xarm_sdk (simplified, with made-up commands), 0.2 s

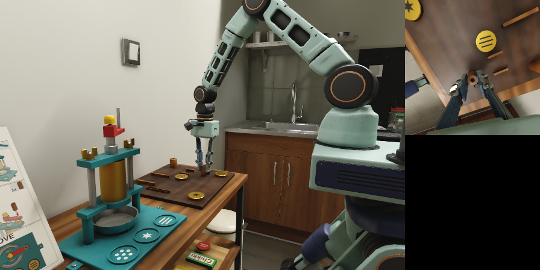R 495 -109 55, 0 0 -100, 99 -10 0, 23. Base. Camera 78 727 339, 45 -88 -17, -89 -46 1
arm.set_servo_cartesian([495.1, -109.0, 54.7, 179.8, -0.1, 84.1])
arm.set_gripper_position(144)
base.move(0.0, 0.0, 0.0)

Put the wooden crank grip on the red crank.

arm.set_servo_cartesian([495.9, -106.2, 68.2, 179.8, -0.1, 84.1])
arm.set_gripper_position(2)
base.move(0.0, 0.2, 0.0)
